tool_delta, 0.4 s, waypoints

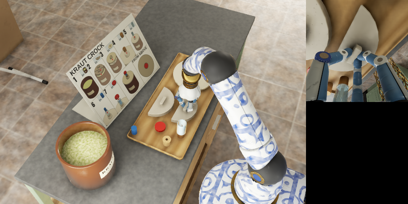R 131 1177 866, 0 100 0, 90 0 -43, 6, tips 0 -19 145, 3 5 145, -6 6 143. Base. Camera 2068, -1 80 60, 100 2 0

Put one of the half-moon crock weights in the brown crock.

R484486436501501480532t500534477i466476459m533479465 B500500500
